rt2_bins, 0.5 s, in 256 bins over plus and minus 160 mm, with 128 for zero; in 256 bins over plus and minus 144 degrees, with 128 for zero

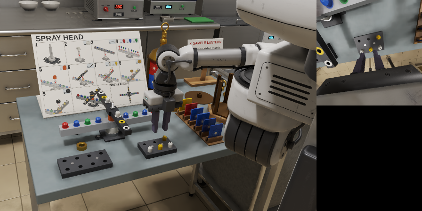R 580 -138 92, 0 1 -100, -37 -93 -1, 25. Base. Camera 76 507 590, 56 -69 -46, -75 -66 9

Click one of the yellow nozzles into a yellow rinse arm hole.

0 121 127 105 128 128 128 197 128 128 128
